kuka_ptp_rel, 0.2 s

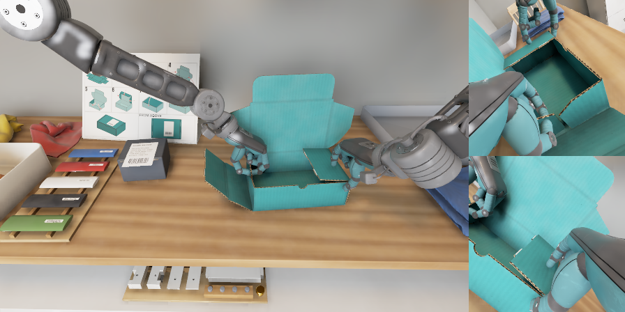R joints -49 34 -65 85 -109 -71 130, -83 -145 80, 33 4 -94, 93 13 33, 36, tips 15 12 125, 14 82 126, 6 44 71, -10 40 63. L joints -13 44 -78 105 15 -24 -20, -13 59 37, -8 0 -100, 1 100 -1, 0, tips 18 -37 105, 19 -52 107, 6 -45 62, -10 -44 55. Torso joints 590. Base. Camera -566 145 471, 83 -6 -55, -8 -100 -1

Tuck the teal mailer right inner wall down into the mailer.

R: PTP_REL {A1 -0.20, A2 3.45, A3 0.73, A4 5.05, A5 4.60, A6 7.59, A7 -5.89}
R: GRIP(19.7)
R: SET_thumb({thumb_x -0.5, thumb_y -5.0, thumb_z 0.3})
R: SET_index({index_x -0.6, index_y 4.9, index_z 0.3})
R: SET_middle({middle_x 0.0, middle_y 0.0, middle_z -1.0})
R: SET_ring({ring_x 0.0, ring_y 0.0, ring_z -1.0})
L: PTP_REL {A1 -0.03, A2 -0.01, A3 0.02, A4 0.03, A5 -0.04, A6 -0.05, A7 0.02}
L: GRIP(0.2)
